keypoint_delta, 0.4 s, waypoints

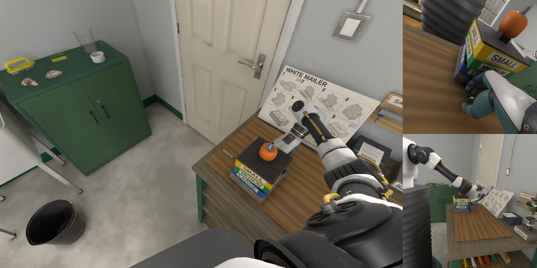R 334 661 411, 2 99 -13, -91 -3 -42, 30, tips 15 24 124, 23 70 126, 6 69 125, -10 40 66, -22 39 60. Base. Head -24 49. Camera 694, 0 76 65, 100 0 0

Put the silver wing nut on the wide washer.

R500505500495501499504501502t500503500i500496500m500498500r500500500l500500500 B500500500
